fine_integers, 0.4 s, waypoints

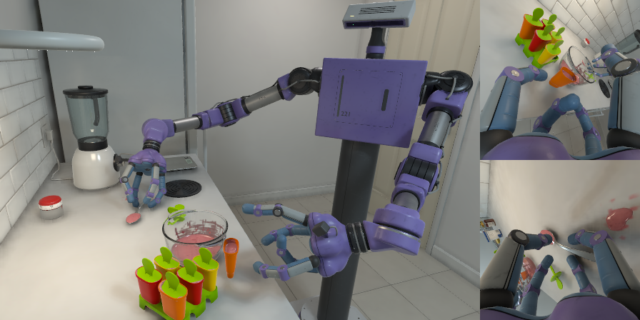R 643 -600 34, 62 28 -73, -76 43 -48, 50, tips 0 -35 179, 35 0 179, 0 35 179, -35 0 179. L 777 -103 89, 21 -91 -37, 8 -36 93, 65, tips 0 110 179, 47 0 179, 0 25 125, -47 0 179. Camera 1313 92 497, -85 -42 -32, -45 89 3
64281,-60014,3434,-13649,19725,-1692,4953,0,-3455,17894,3495,-12,17900,-1,3458,17919,-3456,-2,17919,77686,-10309,8933,19388,2182,1513,6543,0,10992,17879,4695,0,17873,0,2490,12549,-4694,1,17873

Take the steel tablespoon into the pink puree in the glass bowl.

64210,-59989,2926,-13519,19817,-1759,3329,0,-2588,17899,2588,-13,17914,-1,2493,17941,-2491,-2,17941,77690,-10308,8933,19388,2182,1512,6523,0,10978,17881,4681,0,17917,0,2504,12589,-4681,1,17917
